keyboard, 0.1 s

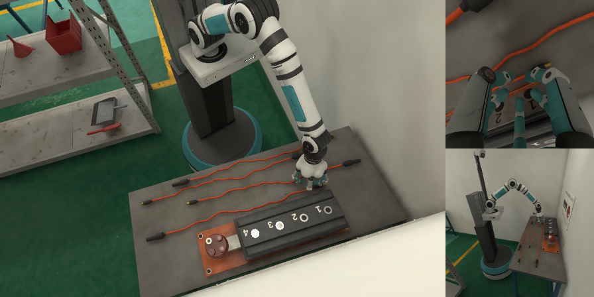R 254 962 328, 9 98 -19, 40 -21 -89, 40, tips 0 -28 147, 27 -9 147, 16 23 146, -16 23 146, -27 -9 147. Base. Camera 1828, -8 89 45, 100 9 0

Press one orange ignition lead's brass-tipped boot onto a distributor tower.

> d1 f12 s2 i1 e2
